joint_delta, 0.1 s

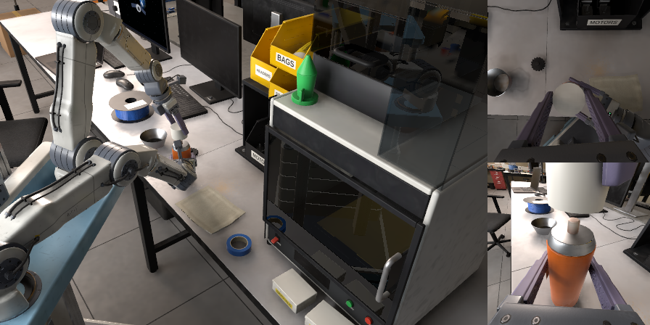R joints -66 79 57 114 43 42, 441 540 862, -28 90 -34, 95 30 0, 63. L joints 68 10 132 18 19 146, 445 532 987, 22 27 -94, 78 -63 0, 55. Torso joints 704. Camera 838 -668 1733, -12 80 -58, 99 14 0

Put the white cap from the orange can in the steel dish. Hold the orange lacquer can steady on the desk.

R500500500501500499490 L501478486473535529490
